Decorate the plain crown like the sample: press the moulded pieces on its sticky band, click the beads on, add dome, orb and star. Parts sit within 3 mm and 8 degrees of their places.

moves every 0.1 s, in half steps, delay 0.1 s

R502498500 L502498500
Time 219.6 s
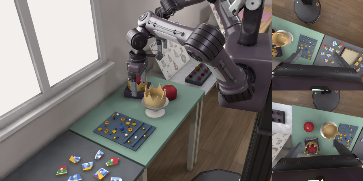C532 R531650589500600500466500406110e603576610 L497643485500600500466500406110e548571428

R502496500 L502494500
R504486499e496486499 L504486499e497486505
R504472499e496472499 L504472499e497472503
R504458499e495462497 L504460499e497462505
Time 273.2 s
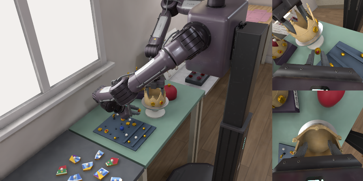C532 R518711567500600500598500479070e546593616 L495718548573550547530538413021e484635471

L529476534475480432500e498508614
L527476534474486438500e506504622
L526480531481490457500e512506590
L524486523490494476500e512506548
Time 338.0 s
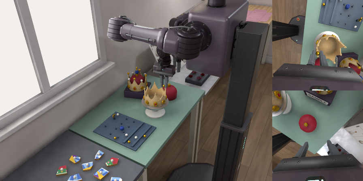C532 R557696623500600500482500598065e615592650 L532688563500600499415500552014e481588521

L510526522502510500500e512514522
L503522503
hold
L501500496500500500500
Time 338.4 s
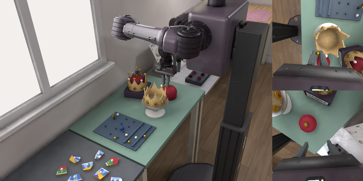C532 R556696623500600500482500598065e615591650 L533692567500600500417500556014e483590524

hold
hold
L500502498
L499506496
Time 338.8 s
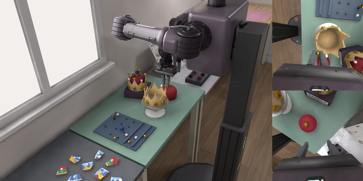C532 R556696623500600500482500598065e615592650 L533692567500600500417500556014e483590524

L499508496
L499508496
hold
L501502498
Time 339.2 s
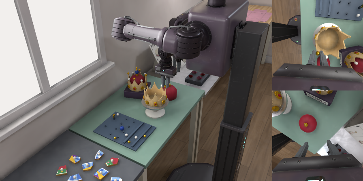C532 R556696623500600500482500598065e615592650 L533694567500600500417500556014e483591524

L501500498
hold
hold
L501502498
L501506498
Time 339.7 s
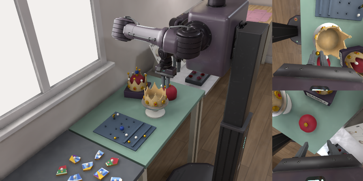C532 R556696623500600500482500598065e615592650 L533694567500600500417500556014e483592524

hold
hold
L501502498500500500510
L501502498500500500507
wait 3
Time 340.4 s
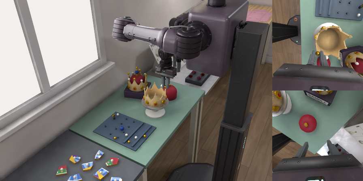C532 R556696623500600500482500598065e615592650 L533695567500600500417500556020e484592525

hold
L499498496
hold
hold
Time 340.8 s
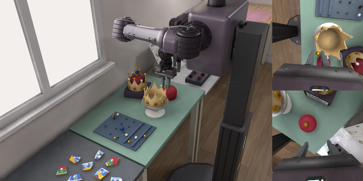C532 R556696623500600500482500598065e615592650 L533695567500600500417500556021e484592524

hold
L496474491502496500503
L484452477502490500500
L460462446500476500500
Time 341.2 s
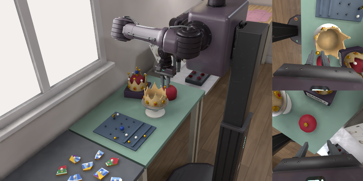C532 R556696623500600500482500598065e615592650 L530689563500600501414500551022e481589521

L439484421500462500500e456486408
L427504407500450500500e455494388
L425518406500444500500e463508379
L427528407500440500500e476516378
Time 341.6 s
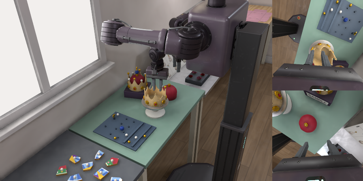C532 R556696623500600500482500598065e615592650 L516690546500600501402500520024e472588497

L430536410498436500500e487522382
L433544416500436500500e496526386
L436552417500436500500e505524389
L437558421500436500500e517534395
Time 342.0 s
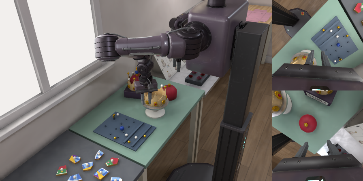C532 R556696623500600500482500598065e615592650 L501699527500600500404500471024e471593470

L439564422500436500500e527546401
L439570422500438500500e530540416
L440572426500444500500e530534433
L446576433500450500500e527534450
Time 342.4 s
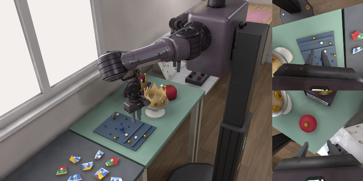C532 R556696623500600500482500598065e615592650 L487715511501600500428500431024e478602451

L454574441500458502500e518528473
L469564460500472502500
L485548481500486500500
L496526493
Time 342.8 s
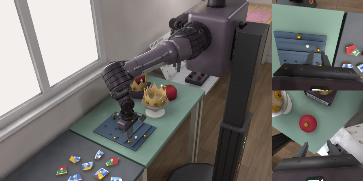C532 R556696623500600500482500598065e615592650 L480730501501600500445500416024e480607448

hold
L502498501500500502500
hold
hold
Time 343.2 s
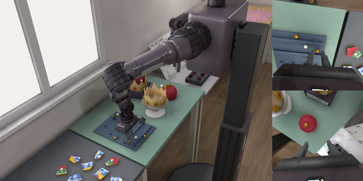C532 R556696623500600500482500598065e615592650 L480730501500600500446500416024e480608448

hold
hold
R502500500
L502498501
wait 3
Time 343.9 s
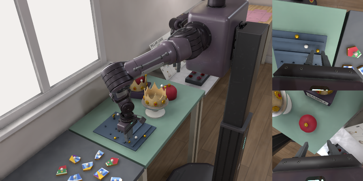C532 R556696623500600500482500598065e615592650 L480730502500600500446500416024e480608448

L502516500
L500530500
L500526500
L500516500
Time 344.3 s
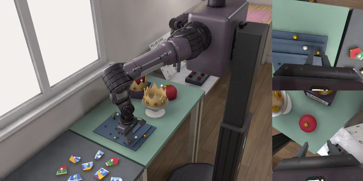C532 R556696623500600500482500598065e615592650 L480735502500600500446500416024e479610451

L501508498
hold
L502498500
L502498500500498500497
hold
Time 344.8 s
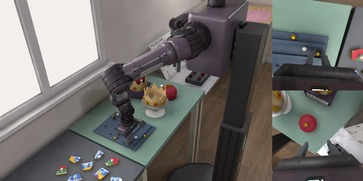C532 R556696623500600500482500598065e615592650 L480736502500600500446500416024e479611451

hold
hold
hold
L502498500500500500497
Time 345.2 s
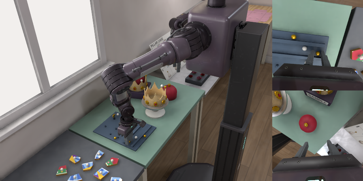C532 R556696623500600500482500598065e615592650 L480736502500600500446500416021e479611451

hold
L502500500500500500497
hold
L502498500500500500497
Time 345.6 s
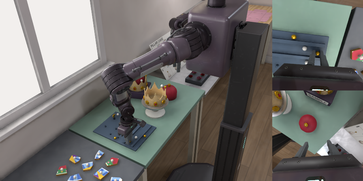C532 R556696623500600500482500598065e615592650 L480736502500600500446500416015e479611451

hold
L500498500500500500497
hold
hold
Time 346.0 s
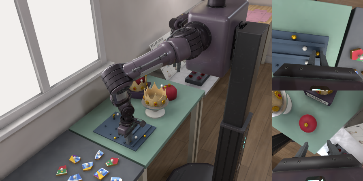C532 R556696623500600500482500598065e615592650 L480736502500600500446500416014e479611451

hold
L505472505500504502500
L508440516500508502500
L516416537500512500500e492466500
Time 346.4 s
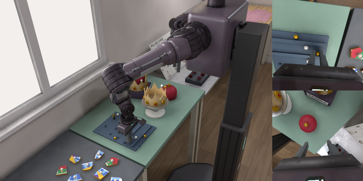C532 R556696623500600500482500598065e615592650 L480730504499600500444500417014e479608449

L525406558500520498500e483464521
L530402571500526500500
L534404578500528500500
L538414585498530500500
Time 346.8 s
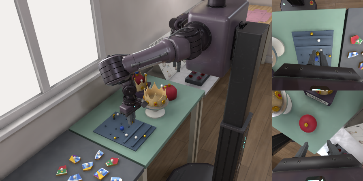C532 R556696623500600500482500598065e615592650 L486709519500600501430500429014e476601455

L543424590498532500500e470476594
L549434597500532498500e476474609
L553446602500532498500
L555458606500534500500
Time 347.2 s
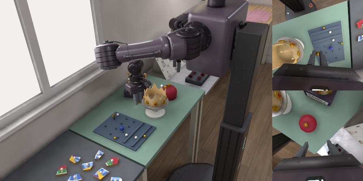C532 R556696623500600500482500598065e615592650 L496694540500600500415500448014e471597478

L560468607500532500500e507480634
L563476610500530500500e520466637
L563484610500530500500e533480630
L561492604500526500500e539498614
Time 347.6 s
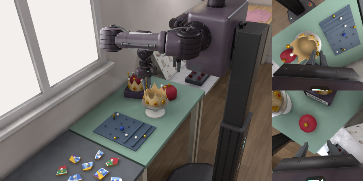C532 R556696623500600500482500598065e615592650 L509689565500600499405500470014e475592507

L557498595502520500500e551494605
L542512568502514500500e542488576
L524522537502508500500e533500549
L510516514
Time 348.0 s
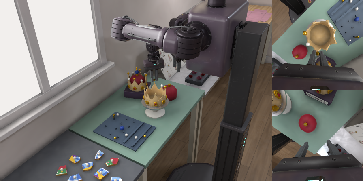C532 R557696623500600500482500598065e615592650 L519691581500600499402500481014e484591525

hold
hold
L500498498500500500500
hold
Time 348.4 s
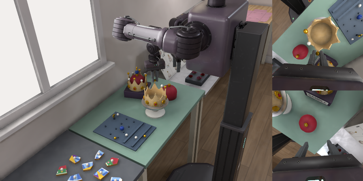C532 R556696623500600500482500598065e615592650 L519692582500600499402500481014e484591525

hold
hold
hold
L499498494
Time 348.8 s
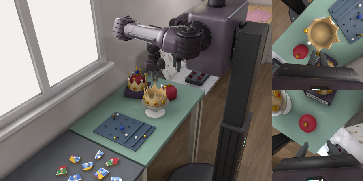C532 R556696623500600500482500598065e615592650 L519692582500600499402500481014e484591525

L498498492
hold
L501500496
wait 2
L500502498
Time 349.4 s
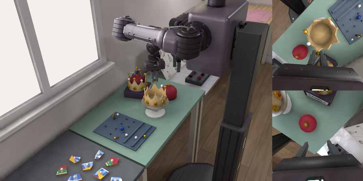C532 R556696623500600500482500598065e615592650 L519692581500600499402500481014e484591525

L500504500
L500508498
L501508498
L501504498
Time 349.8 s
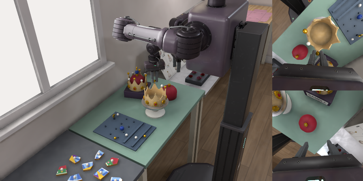C532 R556696623500600500482500598065e615592650 L519694581500600499402500481014e484592525

hold
L501500496
hold
hold
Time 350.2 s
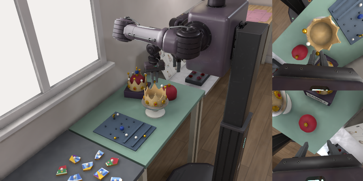C532 R556696623500600500482500598065e615592650 L519694582500600499402500481014e484592525

hold
L501504496
L501506496
L501504498
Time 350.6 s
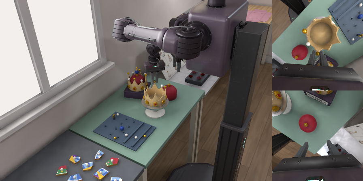C532 R556696623500600500482500598065e615592650 L519695581500600499402500481014e484593525

hold
hold
L501500498500500502507
hold
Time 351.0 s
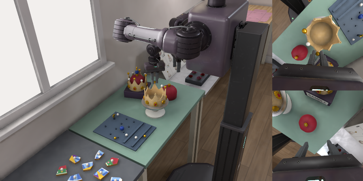C532 R556696623500600500482500598065e615592650 L519695582500600499402499481014e484593526

hold
hold
L499500496
hold
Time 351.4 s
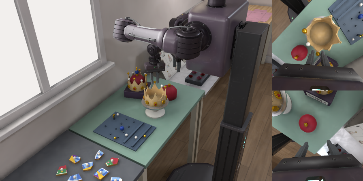C532 R556696623500600500482500598065e615592650 L519695582499600499402499481021e484593526

hold
L501498498
hold
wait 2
L499470496502500500503
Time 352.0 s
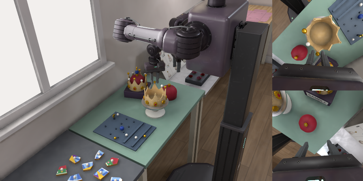C532 R556696623500600500482500598065e615592650 L519695582499600499402499481021e484593526

L490442494502504500500
L458440482500516500500
L426458469500528500500
L403490460500538498500e473470443
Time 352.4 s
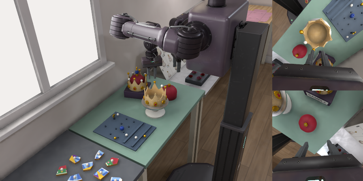C532 R557696623500600500482500598065e615592650 L510684578499600500400499493024e480585517

L394524457500546498500
L395546460500550500500
L402562463500552500500
L411572465500554502500
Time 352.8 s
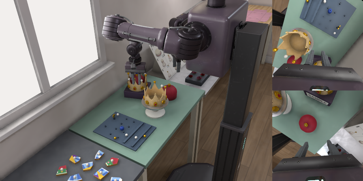C532 R556696623500600500482500598065e615592650 L487693570501600500404501529024e475585507

L417580467500554502500
Re495500503 L422586470500550500500e495550495
L426590469502548500500e495570495
L435592473502542501500e501578496
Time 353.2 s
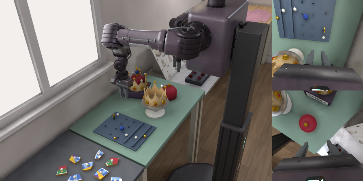C532 R556696623500600500482500598065e616592650 L469712564501600500423501563024e474596505

L449590478500534502500e510576506
L472576486500522502500
L492556494
L501528498
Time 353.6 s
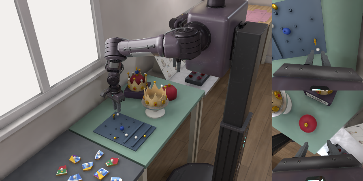C532 R556696623500600500482500598065e616592650 L462730560500600499435501576024e476609507

hold
hold
L501498498500502500500
hold
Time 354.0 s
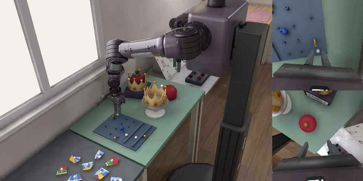C532 R556696623500600500482500598065e616592650 L462731560500600500435500576024e476610507

hold
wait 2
L502498500
hold
hold
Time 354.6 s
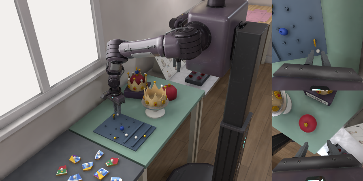C532 R556696623500600500482500598065e616592650 L462730561500600500435500576024e477610507

hold
L501514498502498500500
L501526498
L501526498
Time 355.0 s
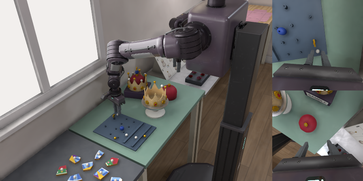C532 R556696623500600500482500598065e616592650 L462734561500600500435500576024e477612508

L500516498
L501508498
hold
hold
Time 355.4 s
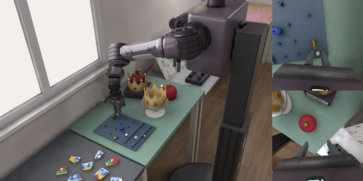C532 R556696623500600500482500598065e616592650 L462736561500600500435500576024e478614509

L501498498500500500497
hold
hold
hold
L501498496500500500497
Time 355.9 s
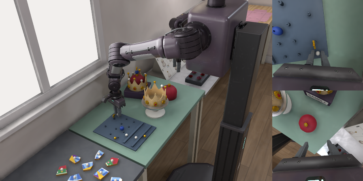C532 R556696623500600500482500598065e616592650 L462736561500600500435500576021e478614509

hold
L500498498500500502497
hold
L501498498502500500497
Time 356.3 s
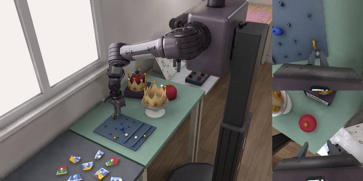C532 R556696623500600500482500598065e616592650 L462736561499600500435500576015e478614509

hold
L501498498500500500500
L501498498500500500497
hold
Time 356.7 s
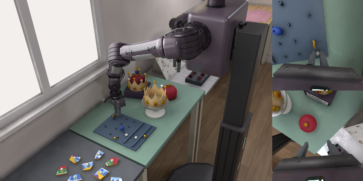C532 R556696623500600500482500598065e616592650 L462736561500600500435500576014e478614508

hold
hold
L501474496500502500500
L505444495500504500500
L516420492500514500500
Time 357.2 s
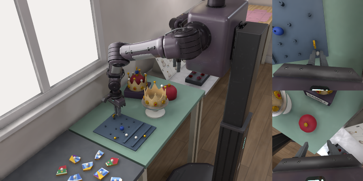C532 R556696623500600500482500598065e616592650 L462732561500600501435499576014e476610506

L533408485500524500500
L547402482500532500500
L557402480500538500500
L565408480498542500500
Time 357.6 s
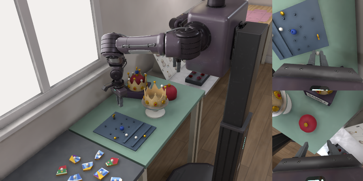C532 R556696623500600500482500598065e616592650 L470712558500600501452499588014e472594497

L576416483498544499500e501438489
L587430486500544498500
L598444490500544498500
L606458494498544499500
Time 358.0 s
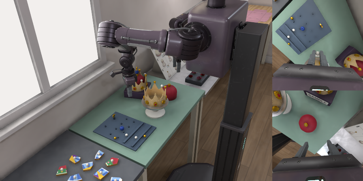C532 R556696623500600500482500598065e616592650 L488695555500600501483499599014e472583495

L611472497498544500500
L614484500500542500500e517488558
L612494503500538498500
L606506504500534498500
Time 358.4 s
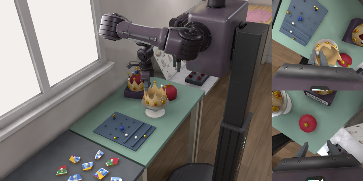C532 R556696623500600500482500598065e615592650 L512689555500600500516500599014e476580507

L593520501500526498500
L560530501502516500500
L526536498502508500500
L507524496
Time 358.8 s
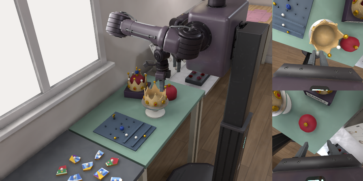C532 R557696623500600500482500598065e615592650 L529694556500600500533500594014e480586518

hold
hold
L501500498
hold
